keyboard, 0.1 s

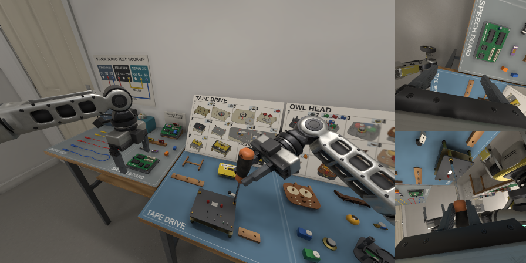R 118 269 245, -82 50 -27, 31 1 -95, 27. L -212 302 352, 0 100 0, 33 0 94, 102. Base. Camera 434, 0 49 87, 100 0 0

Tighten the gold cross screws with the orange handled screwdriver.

R> s1 e4 x27
